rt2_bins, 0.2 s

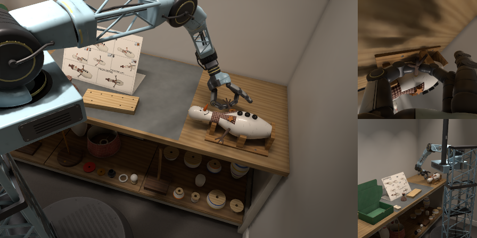R 882 -54 79, 7 -71 -70, 74 -44 52, 4, tips 0 -17 157, 30 98 175, 0 11 159, -30 99 175. Base. Camera 23 -619 961, 48 51 -71, 79 -61 10

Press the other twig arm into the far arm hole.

0 126 124 128 128 128 127 255 128 128 128 128 128 128 128 128 128 128 128 128 128 128 128
